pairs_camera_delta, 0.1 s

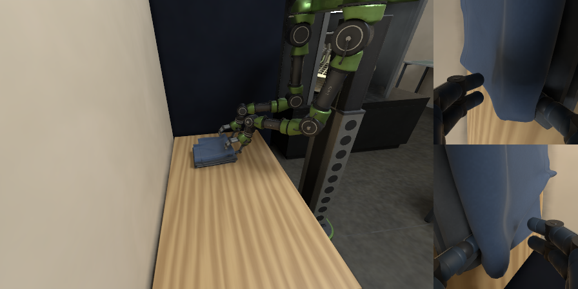R 46 -60 1429, -77 61 19, -61 -62 -50, 47, tips 0 -32 145, 12 32 147, -12 32 147. L 84 38 1262, -77 61 19, 61 62 49, 46, tips 0 30 145, 12 -33 146, -12 -32 146. Base. Camera 761, -4 -86 -51

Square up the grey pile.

R: position x=+1 y=-1 z=+0 rotation rx=-0.1 ry=+0.1 rz=-0.2 grip=+9 thumb thumb_x=+0 thumb_y=-9 thumb_z=+1 index index_x=+0 index_y=+0 index_z=+0 middle middle_x=+0 middle_y=+0 middle_z=+0 | L: position x=+1 y=-2 z=-1 rotation rx=+0.0 ry=+0.1 rz=-0.1 grip=+14 thumb thumb_x=+0 thumb_y=+13 thumb_z=+1 index index_x=+0 index_y=+0 index_z=+0 middle middle_x=+0 middle_y=+0 middle_z=+0 | base forward=+0 left=+0 turn_left=+0.0
